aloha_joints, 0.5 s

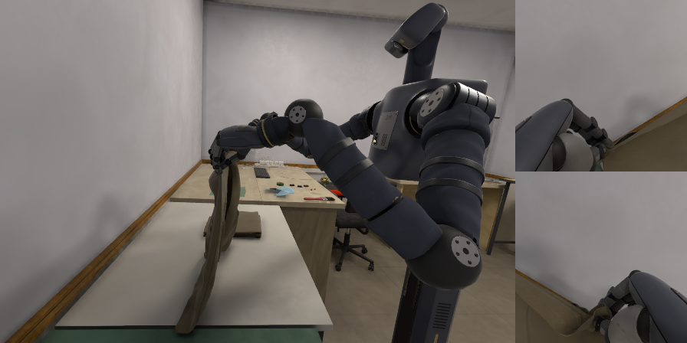R joints 51 37 -43 103 56 -50 30, 624 -74 425, 22 50 -84, 85 32 41, 0, tips 14 47 121, 18 60 126, 3 56 125, -12 50 122, -27 52 110. L joints 21 41 -3 122 44 -67 31, 565 247 428, 39 -35 -85, -91 1 -42, 0, tips 11 -51 120, 21 -56 126, 4 -58 128, -13 -47 122, -28 -49 109. Torso joints 877. Base. Camera 430 800 532, 10 -98 -20, -99 -11 6
[0.373, 0.710, -0.059, 2.136, 0.769, -1.176, 0.537, 0.00, 0.011, -0.051, 0.120, 0.021, -0.056, 0.126, 0.004, -0.058, 0.128, -0.013, -0.047, 0.122, -0.028, -0.049, 0.109, 0.896, 0.649, -0.749, 1.795, 0.972, -0.871, 0.527, 0.00, 0.014, 0.047, 0.121, 0.018, 0.060, 0.126, 0.003, 0.056, 0.125, -0.012, 0.050, 0.122, -0.027, 0.052, 0.110, 0.877, 0.000, 0.000, 0.000]

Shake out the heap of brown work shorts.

[0.602, 0.723, -0.075, 2.061, 0.838, -1.235, 0.530, 0.00, 0.020, -0.073, 0.107, 0.020, -0.033, 0.116, 0.005, -0.043, 0.120, -0.013, -0.047, 0.122, -0.028, -0.049, 0.109, 1.037, 0.580, -0.708, 1.730, 0.977, -0.920, 0.543, 0.00, 0.020, 0.072, 0.107, 0.020, 0.036, 0.117, 0.004, 0.046, 0.120, -0.012, 0.049, 0.122, -0.027, 0.052, 0.110, 0.877, 0.000, 0.000, 0.000]
